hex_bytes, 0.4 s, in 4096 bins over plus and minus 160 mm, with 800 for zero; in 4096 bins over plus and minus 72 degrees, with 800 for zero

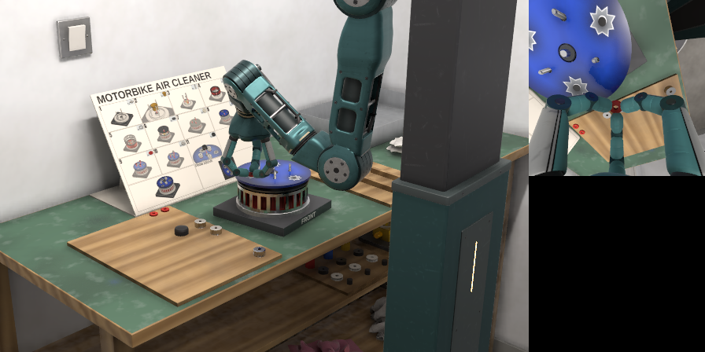R -29 616 1614, 0 100 -1, -20 -1 -98, 14, tips 0 -17 136, 13 8 136, -13 7 135. Base. Camera 1541, 0 36 93, 100 0 0

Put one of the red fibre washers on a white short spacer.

9785B87A88008048C3FFF800800800800800800800800800800800800
